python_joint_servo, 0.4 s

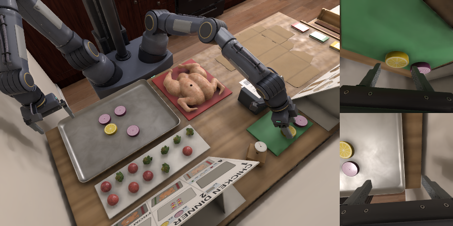R joints 21 -2 -12 113 -20 60 -23, 296 -420 119, 0 0 -100, 0 -100 0, 110. L joints 5 73 12 25 -55 52 -138, 809 316 43, 52 30 -80, -50 87 0, 67. Torso joints 491. Base. Camera 905 -255 742, -51 28 -82, 56 83 -7
right.servo_j([0.359, -0.042, -0.202, 1.978, -0.353, 1.040, -0.407])
right.gripper.move(0.110)
left.servo_j([0.092, 1.277, 0.202, 0.443, -0.969, 0.916, -2.409])
left.gripper.move(0.067)
torso.move(0.491)
base.move(0.000, 0.000, 0.000)

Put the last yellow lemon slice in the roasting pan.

left.servo_j([0.100, 1.286, 0.192, 0.466, -0.975, 0.887, -2.387])
